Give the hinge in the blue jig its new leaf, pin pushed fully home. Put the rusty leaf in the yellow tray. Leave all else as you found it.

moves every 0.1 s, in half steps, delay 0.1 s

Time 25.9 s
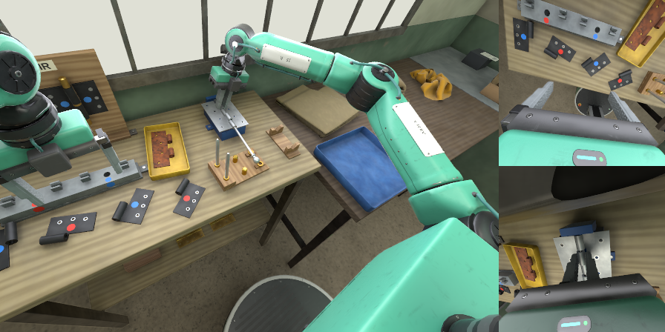C553 R490626403479597488583524550015e591575379 L439591303501600499581500559110e430550210

R503504500
R503500500500500500500
hold
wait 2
R502498499500500500510
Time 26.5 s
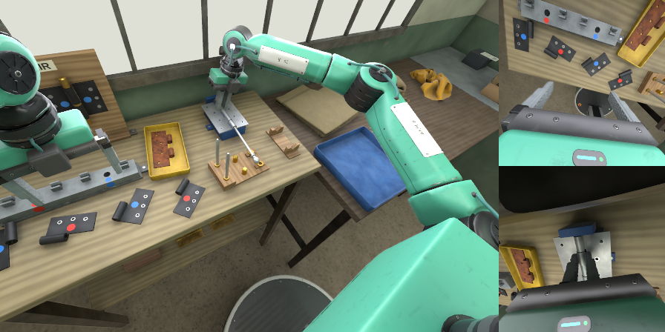C553 R490626403480597488583523550015e590576379 L439591303501600499581500559110e430550210

R502498499500500500508
hold
hold
R503500500
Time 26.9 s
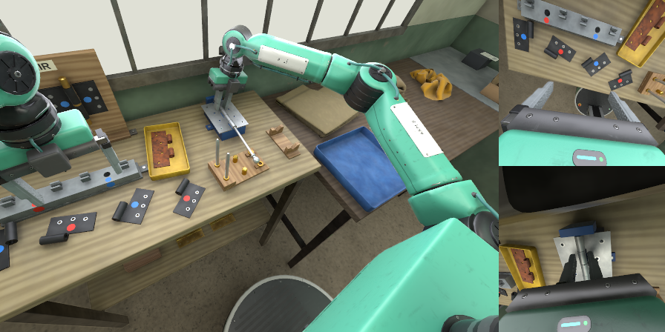C553 R490626403481597488583523550022e590575378 L439591303501600499581500559110e430550210

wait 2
R508480501
R514464498502500499513
R522464479503500497500
R529478457505500496500
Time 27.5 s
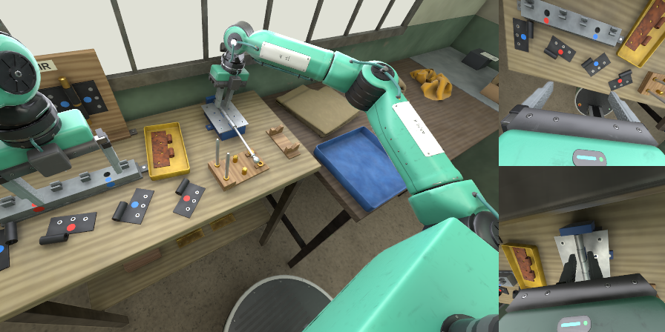C553 R491623404481598489584522550028e591574378 L439591303501600499581500559110e430550210

R540490435506500495500e544474505
R548498420508500494500
R552500412506500492500
R552500412506500492500
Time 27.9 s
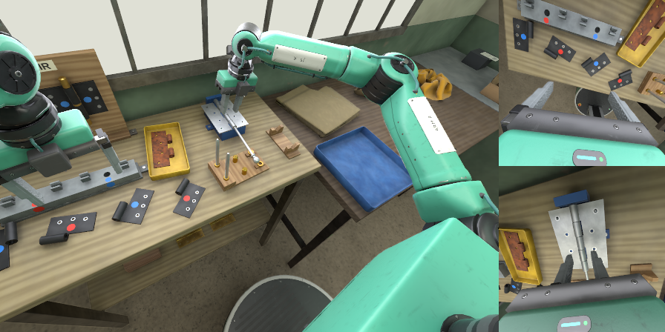C553 R499620391485599493584516551035e601568380 L439591303501600499581500559110e430550210

R552502412508502491500
R552502412508502491500e523476496
R552502412505500491500e519474495
R550502413505500491500e512476493
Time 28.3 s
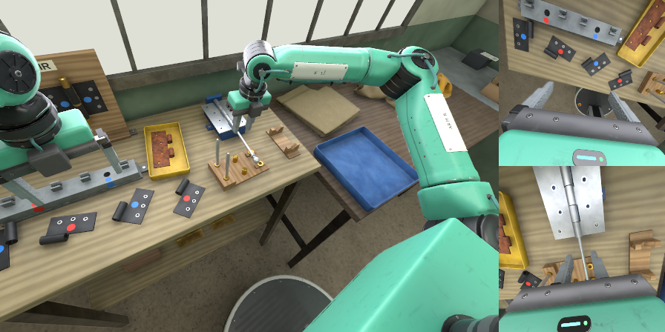C553 R512621369492600500586507551035e610561379 L439591303501600499581500559110e430550210

R543512424506500492500e506486495
R537522438505500493500e502494499
R525532458
R517536473
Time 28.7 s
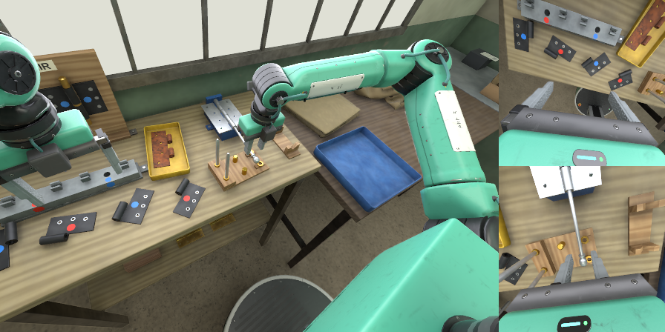C553 R519624356496600504586501551035e611559378 L439591303501600499581500559110e430550210

R508528485
R505516493500500500500
R505506496
hold
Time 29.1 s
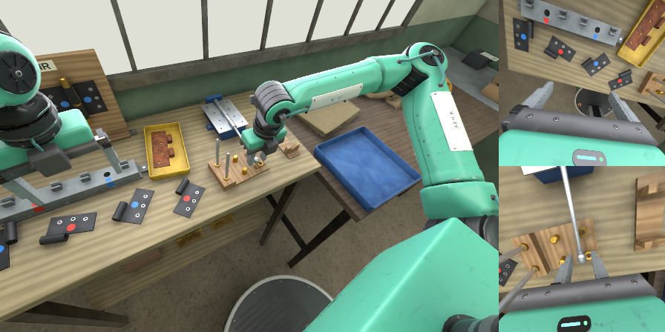C553 R521630352497600504586500551035e611561379 L439591303501600499581500559110e430550210

R502498499
R500498500500500500465
hold
hold
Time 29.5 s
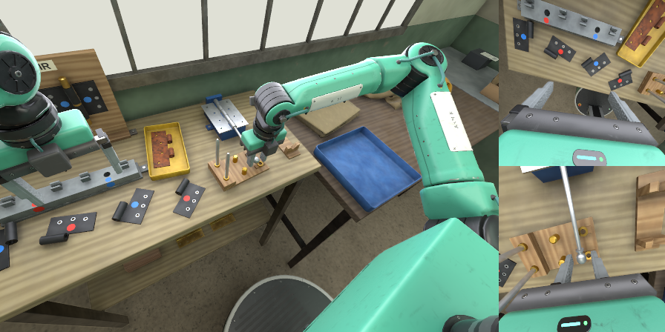C553 R521630352497600504586500551035e611561379 L439591303501600499581500559110e430550210

hold
hold
hold
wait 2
R503492500496500498500
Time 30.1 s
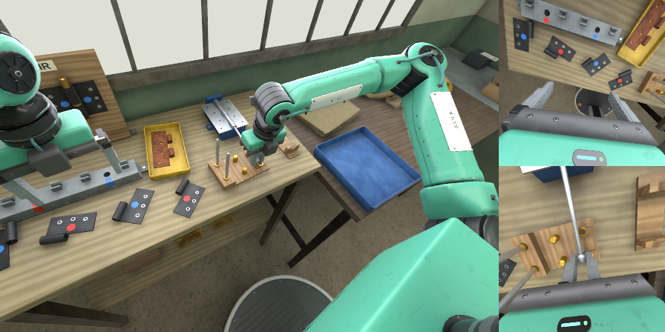C553 R521630352497600504586500551018e611561379 L439591303501600499581500559110e430550210

R501488502492500496500
R498488507
R493494514499500498500
R490496519
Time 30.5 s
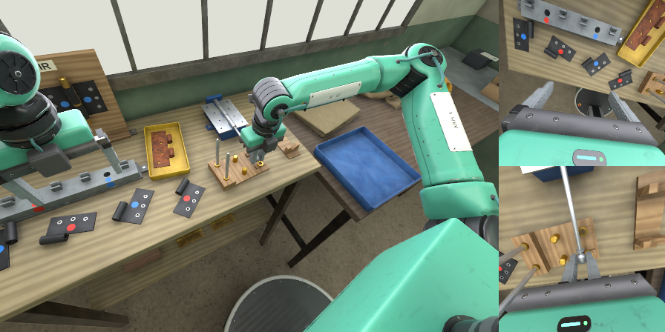C553 R521628353499600500586501551018e610562379 L439591303500600499581500559110e430550210

R490498519
R495498512
hold
hold
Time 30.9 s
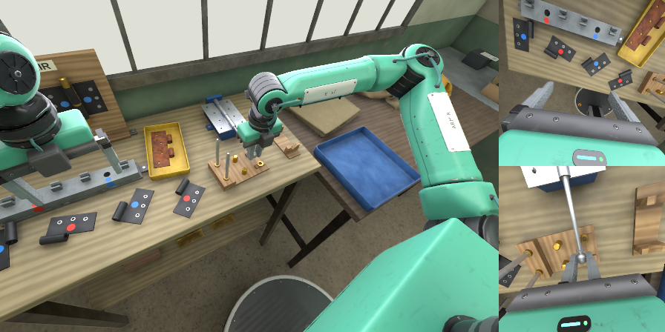C553 R519628355500600500586500552018e610562379 L439591303501600499581500559110e430550210

R490498519
R480496538
R470496551e480504498
R467496557501502502500e477504498
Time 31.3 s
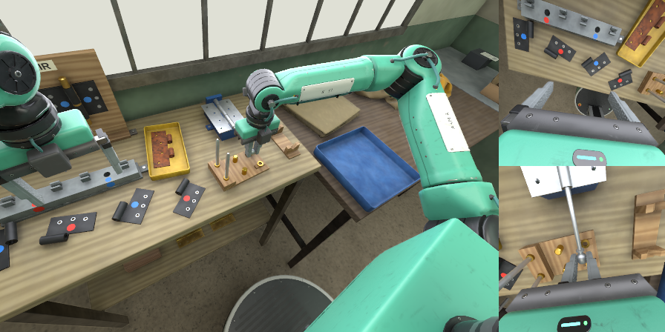C553 R516628360500600499586500552018e607563379 L439591303500600499581500559110e430550210

R466496560e475506498
R468496558
R473496552
R476496543
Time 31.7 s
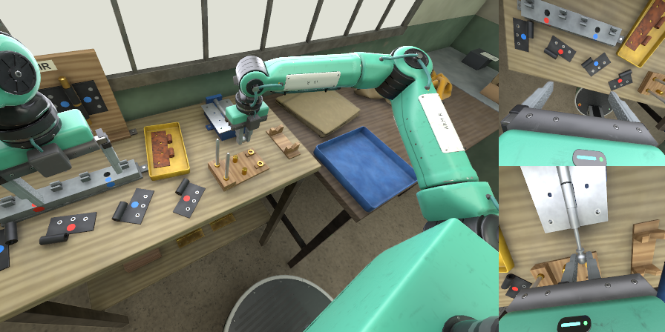C553 R510628371500600499586500551018e603564379 L439591303500600499581500559110e430550210

R481496534
R488496526
R494496515
R498496507
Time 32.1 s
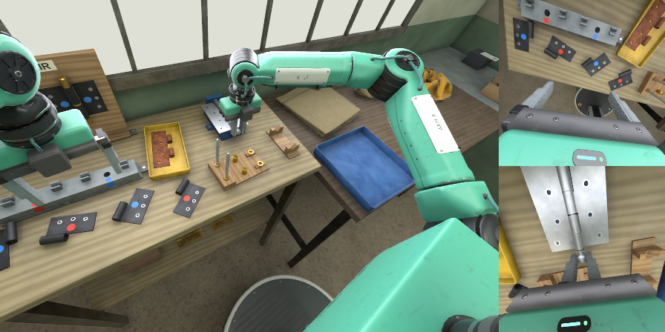C553 R506628378500600499586500551018e600566379 L439591303500600499581500559110e430550210

hold
hold
R500498503
R501500502501500502518
R503500500
